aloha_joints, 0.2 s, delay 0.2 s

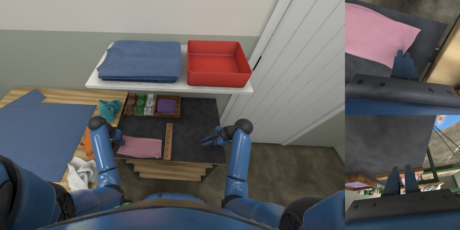R joints 12 2 110 41 -115 -85, 430 -157 90, 0 60 -80, -100 0 0, 15. L joints 24 4 104 13 -112 -17, 429 318 32, 2 -22 -97, -3 97 -22, 2. Torso joints 619. Head 3 54. Camera 103 4 794, 58 3 -81, 5 -100 0
[0.416, 0.072, 1.823, 0.233, -1.956, -0.301, 0.03, 0.215, 0.035, 1.925, 0.708, -2.005, -1.490, 0.16, 0.619, 0.051, 0.950]

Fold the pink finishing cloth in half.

[0.436, 0.067, 1.851, 0.224, -1.953, -0.317, 0.00, 0.215, 0.035, 1.925, 0.708, -2.005, -1.491, 0.16, 0.619, 0.053, 0.949]
